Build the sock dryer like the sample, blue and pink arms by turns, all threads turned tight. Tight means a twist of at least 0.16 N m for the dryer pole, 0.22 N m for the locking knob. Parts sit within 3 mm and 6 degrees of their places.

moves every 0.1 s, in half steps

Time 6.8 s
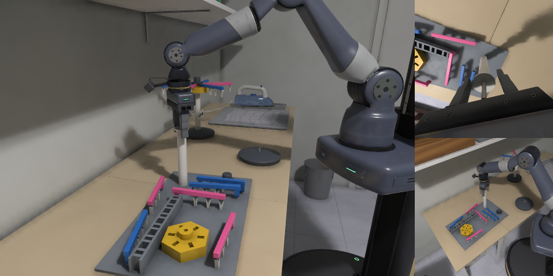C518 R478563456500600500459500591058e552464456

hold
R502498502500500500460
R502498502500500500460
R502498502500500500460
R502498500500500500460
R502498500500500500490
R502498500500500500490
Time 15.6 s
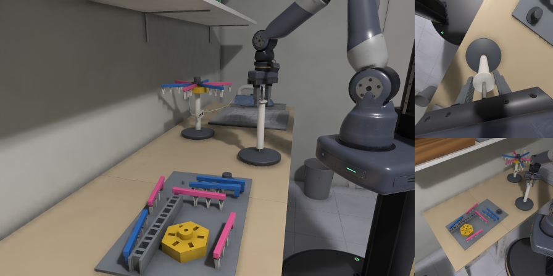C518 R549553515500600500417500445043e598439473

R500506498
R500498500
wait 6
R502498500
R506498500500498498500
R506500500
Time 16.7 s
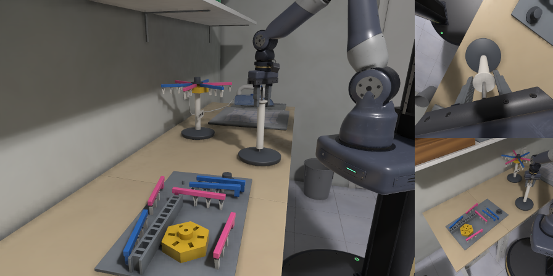C518 R549553515500600500417500445043e598439473

R504506500
R502510500
R500498500
hold
R500500500
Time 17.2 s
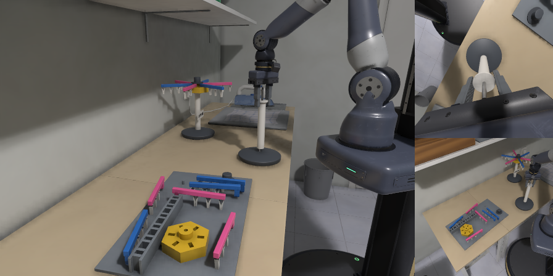C518 R550553515500600500417500444043e598439473

hold
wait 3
R498498498
R496496496
R496498496
R498506498
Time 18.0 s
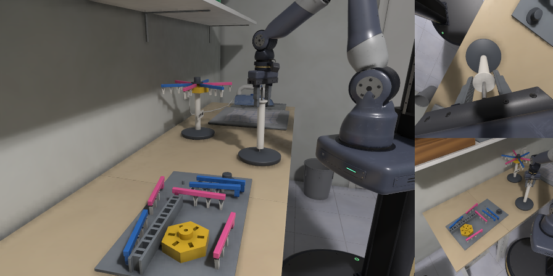C518 R549553515500600500417500444043e598439473

R500510500
R500498500
hold
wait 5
R502498502
R502498506502500502500
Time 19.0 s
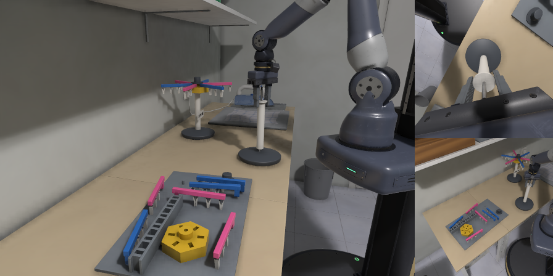C518 R549553515500600500417500444043e598439473

R502500504
R502506500500500500500
R500510500
R500512500
R500510500
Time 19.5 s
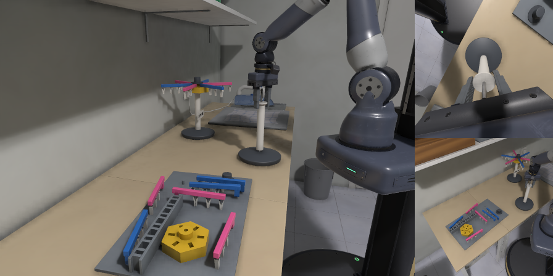C518 R550555516500600500417500444043e597440474

R500510500
R500498500
hold
R496498500
hold
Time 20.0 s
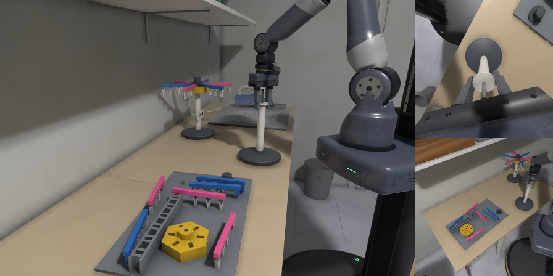C518 R550556516499600500417500444043e597440474

hold
hold
R500500500
hold
hold
hold
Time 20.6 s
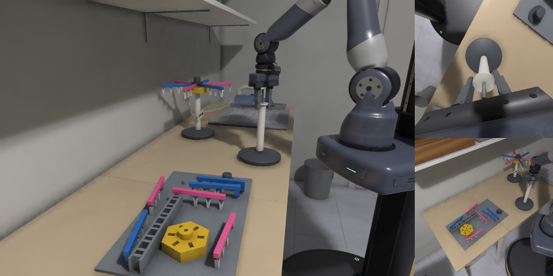C518 R550556515499600500417499444043e597440474

R498500500500500500518
hold
R500500500500500498500
hold
R500498500
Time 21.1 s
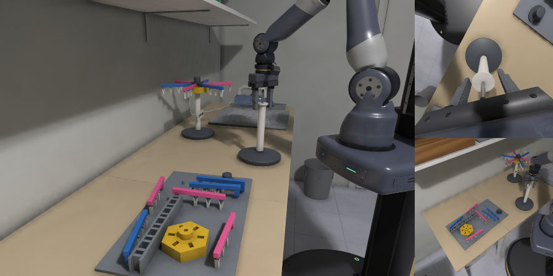C518 R550556516500600500417500444061e597440474

R498498500
R496498502
R498498502500500498500
hold
R500500500
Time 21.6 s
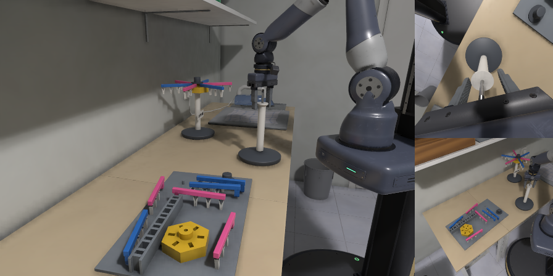C518 R549556516501600500417501444061e597440474

hold
hold
R502500500
R504500500
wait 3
R500498498500500500460
R500498498500500500460
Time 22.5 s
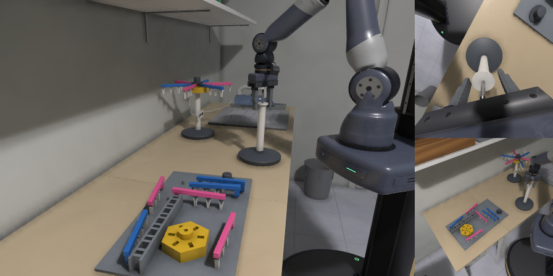C518 R550556516501600500417501444060e597440474

R500500500500500500460
R500500500500500500460
R500500500500500502460
R498500500500500502490
R498500500500510500490
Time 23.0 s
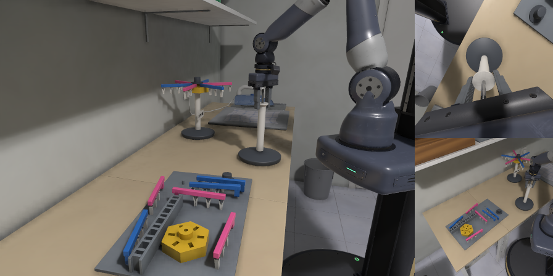C518 R550555516500600500417500444043e597440474

R498500500500532502490
R500500500500560502500
R498500500500586502500
R498500500500604502500
R498500500502610502500
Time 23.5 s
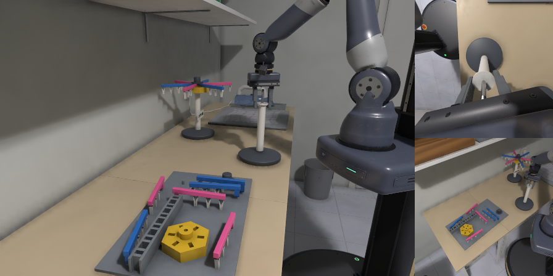C518 R550556516500600500400500504043e597440474

R498500500502610502500
R498500500502608502500
R498500500502610502500
R498500500502612500500
R498500500502610500500
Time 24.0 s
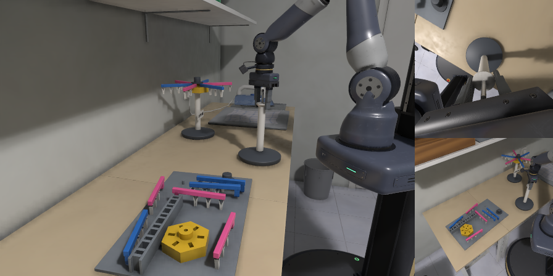C518 R550556516500600500453500588043e597440474

R498500500502608500500
R498500500502610500500
R500500500502608500500
R500500500502610498500
R500500500502610498500
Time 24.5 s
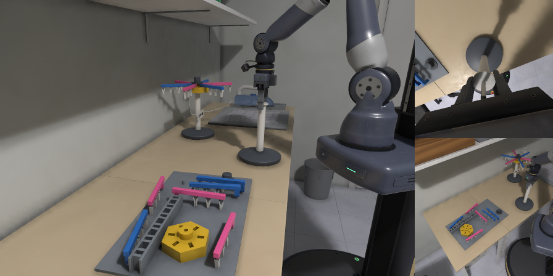C518 R550556516500600499551501586043e597440474

R500500500502610498500
R500500500502610498500
R500500500502612498500
R500500500502610496500
R500500500502608496500
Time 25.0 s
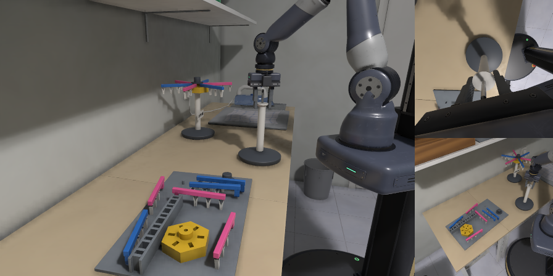C518 R550556516499600499600501499043e597440474

R500500500502610496500
R500500500500612496500
R500500500500612496500
R500500500498610496500
R500500500498608498500
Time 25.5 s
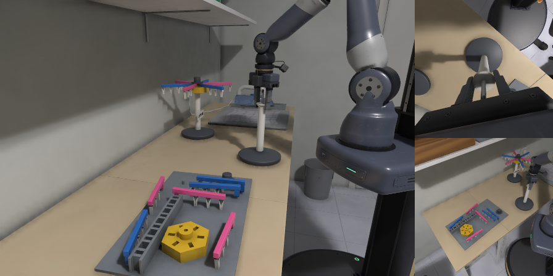C518 R550556516499600501550501414043e597440474

R500500500498610498500
R500500500498610498500
R500500500498600500500
R500500498498578500500
R500500498498552500500
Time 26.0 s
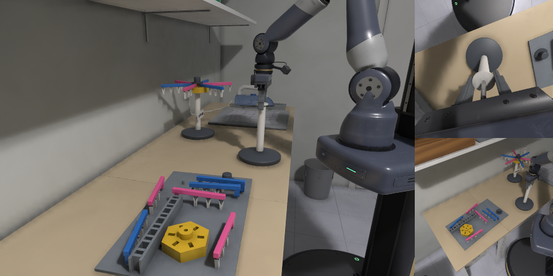C518 R550556516500600501467501406043e597440474

R500500498498524500500
hold
hold
R500500498498478500510
R500500498498450500500
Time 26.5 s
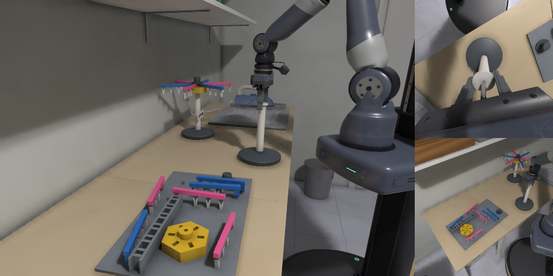C518 R550556516500600501454501411043e597440474

R500500500498422500500
R500500500498402500500
R500500500498392500500
R500498500498390500500
R500498500498390500500
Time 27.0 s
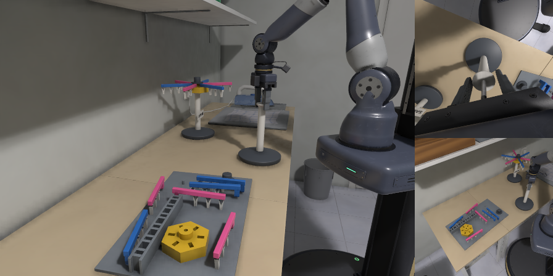C518 R550556516500600500534500406053e597440475

R500500500500390500500
R500500500500390500500
R500500500500388500500
R500500500498390500500
R502500500498390500500
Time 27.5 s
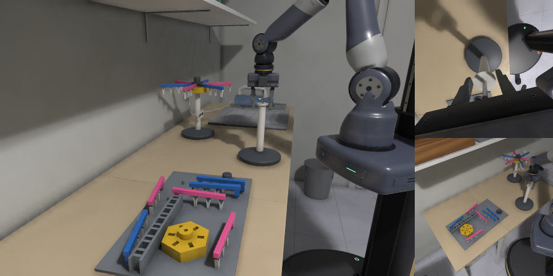C518 R550556516501600500600499492053e597440475

R502498500500390500500
R500498500500390500500
R500500500500390500500
R500500500498388500500
R500500500498390500500
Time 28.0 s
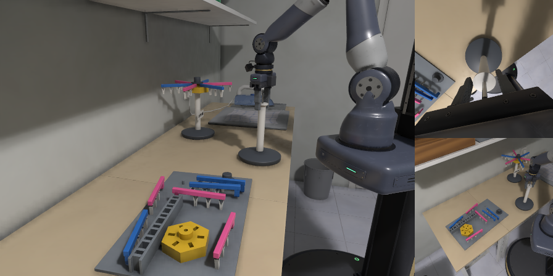C518 R550556516500600500557500582053e597440474

R500500500500390500500
R500500500500392500500
R500498500500392500500
R500500500500390500500
R502500500500388500500
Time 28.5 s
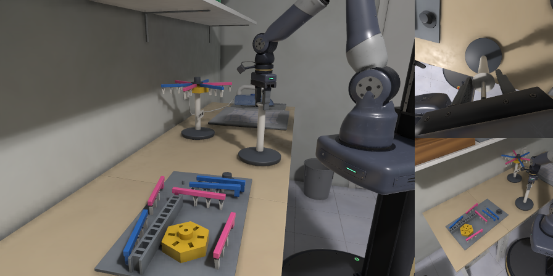C518 R550556516500600501459499591053e597440474

R502500498498388500500
R500498498498388500500
R500500500500390500500
R500500500500390500500
R500500500500392500500
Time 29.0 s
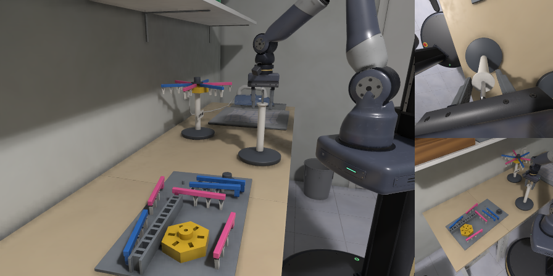C518 R550556516500600500400500510053e597440474

R500498500498396502500
R500498500498412500500
R500500500500436500500
R500500498500466500500
hold
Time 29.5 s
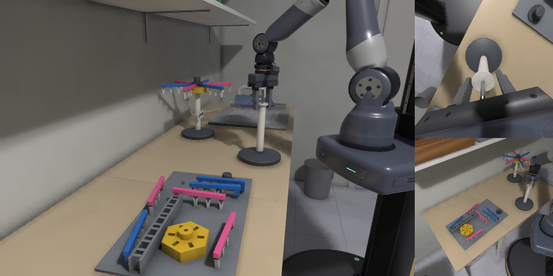C518 R550556516500600499417500444053e597440475

hold
hold
R500500500500500500460
R500500500500500500460
R500500500500500500460
R500500500500500502460
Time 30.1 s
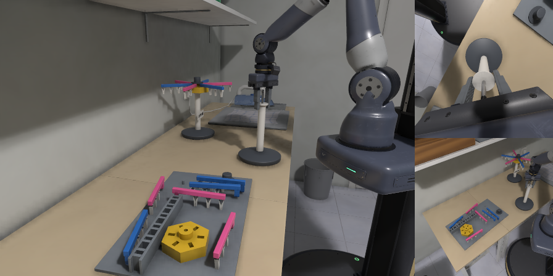C518 R550556516500600499417500444043e597440475

R498500500500500500490
R498500500500500500490
R500500500502512502490
R498500500502534500500
R498500500502562500500
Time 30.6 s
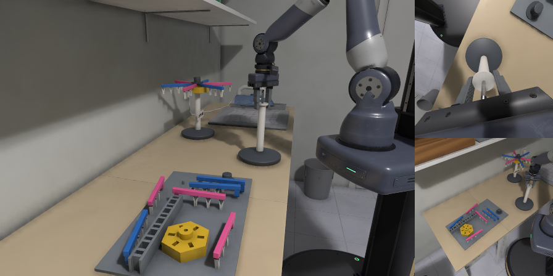C518 R550556516500600499411500454043e597440475

R500500500502590500500
R500500500502606500500
R500500500502610500500
R500500500502612500500
R500500500502610498500
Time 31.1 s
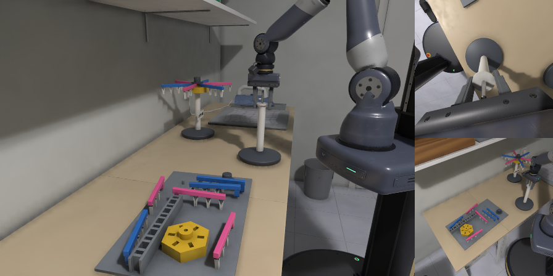C518 R550556516499600500411499546043e597440474

R500500500502608498500
R500500498502610498500
R500500498500610498500
R500500500500610498500
R500500498500610498500
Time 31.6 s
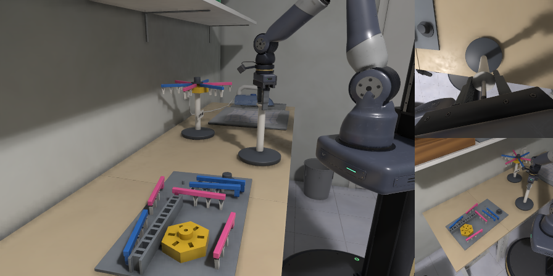C518 R550556516500600500494500600043e597440474

R500500498500610498500
R500500498500612498500
R498500500500612498500
R498500500500610498500
R498500500500610498500
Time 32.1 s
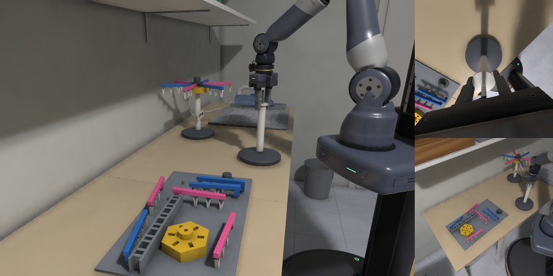C518 R550556516500600500583500556043e597440475

R500500500500612498500
R500500500500612498500
R500500500500610498500
R500500500500610498500
R500500500500612498500
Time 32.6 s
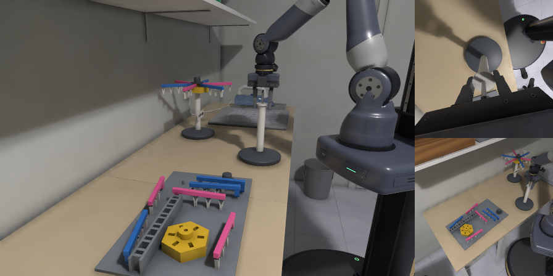C518 R550556516500600500594500466043e597440475

R500500500500610498500
R500500500500612498500
R500500500500610498500
R500500500500608498500
R500500500500610498500
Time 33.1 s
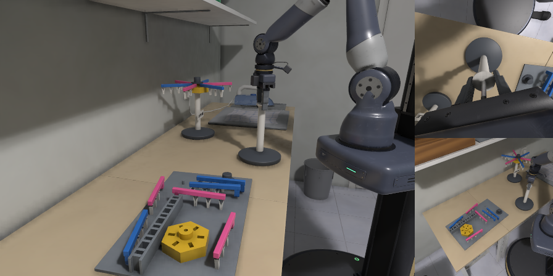C518 R550556516499600500508500400043e597440475

R500500498500598498500
R500500498500578498500
R500500498498550498500
hold
hold
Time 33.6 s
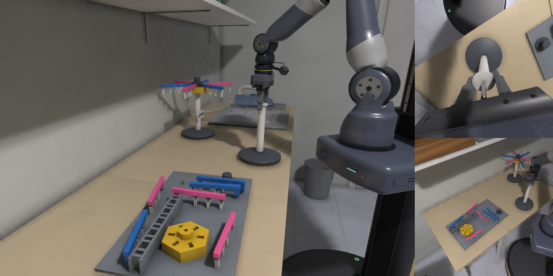C518 R550556516500600500451500413043e597440475

R498500498500500500500
hold
hold
R500500500
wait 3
R500500498500476500510
R498500498500450500500
R498500498498424500500
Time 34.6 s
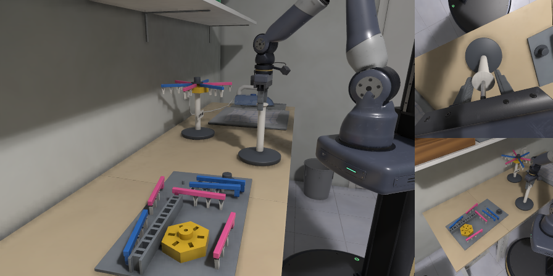C518 R550556516500600500467500406052e597440475

R500500500498402500500
R502500502500390500500
R502498500500388500500
R500498500500390500500
R500500500500392500500
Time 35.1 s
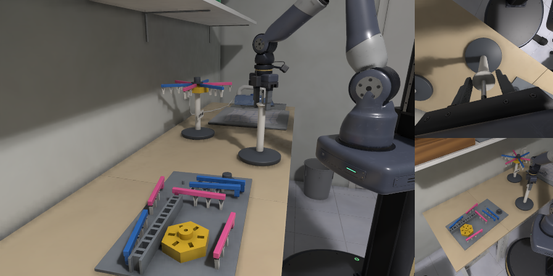C518 R550556516500600500560500420053e597440475

R500500500500390500500
R500500500498388500500
R500500500498388500500
R500500500500390500500
R502498500500392500500
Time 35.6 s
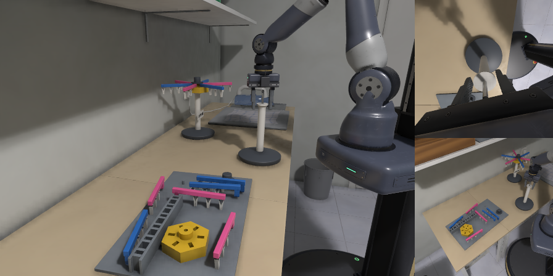C518 R550556516500600500599500511053e596440475

R502498500500390500500
R500500500498390500500
R500500500498390500500
R500500500500390500500
R500500500500390500500
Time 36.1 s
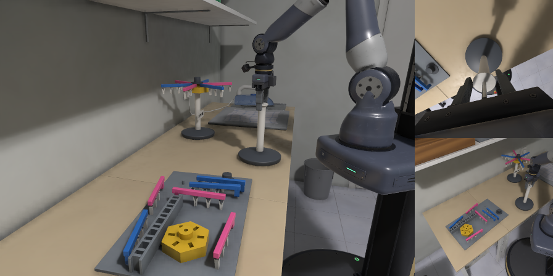C518 R550556516500600500540500592053e597440475

R500500498500392500500
R500500500500388500500
R500498500500388500500
R502498500498390500500
R502500500498390500500
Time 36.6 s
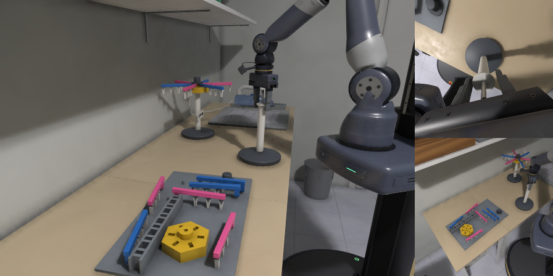C518 R550556516500600500441500581053e597440475

R500500500500392500500
R500500498500390500500
R500500498500390500500
R500500500500390500500
R500498500498394500500
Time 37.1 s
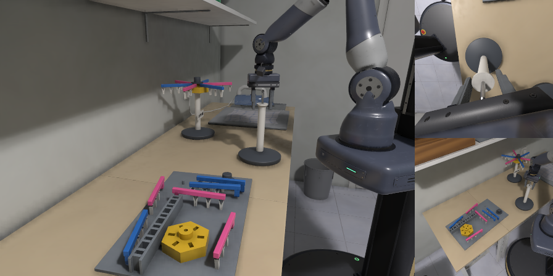C518 R550556516500600500400500491053e597440475

R500498500498414500500
R500500500500440502500
R500500500500466502500
hold
hold
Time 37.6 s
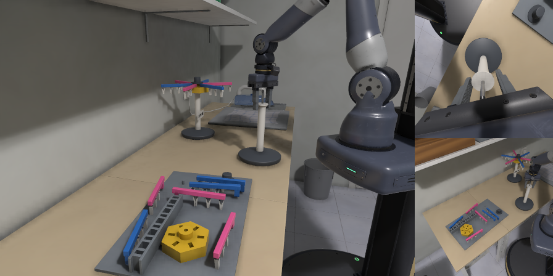C518 R550556516499600500417499445053e597440475

R500500500500500500460
R502500500500500500460
R502500500500500500460
R500500498500500500460
R498500498500504500490
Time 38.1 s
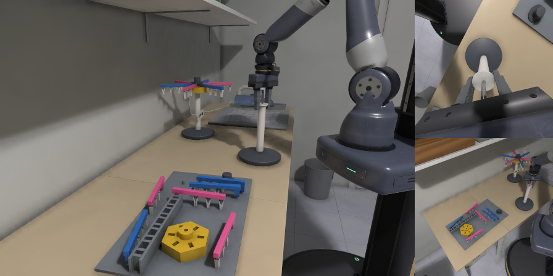C518 R550556516499600500417499445043e597440475

R498500498500524500490
R498500498500548500490
R498500498500576500500
R498500498500600498500
R498500498500608498500
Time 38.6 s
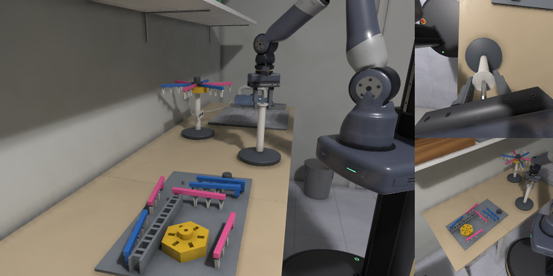C518 R550556516499600500401499485043e597440475

R498500498500612498500
R498500500500612498500
R498500500500612498500
R498500500500612498500
R498500500500612498500
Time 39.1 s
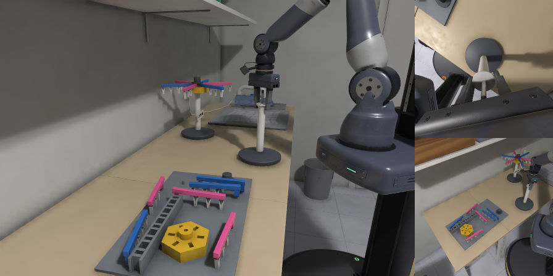C518 R550556516499600500445499584043e597440475

R498500500500612498500
R498500502500612498500
R498500502500612500500
R498500502500612500500
R498500502500612500500
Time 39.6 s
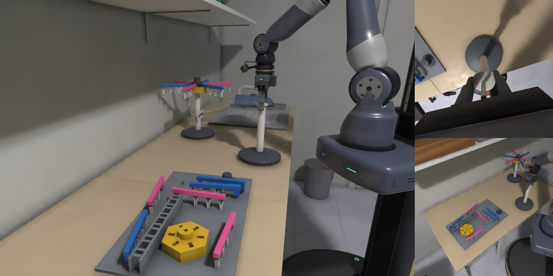C518 R550556516500600500545500589043e597440474

R498500502500610500500
R498500504500610500500
R498500504500612500500
R498500504500612500500
R500500502502614500500
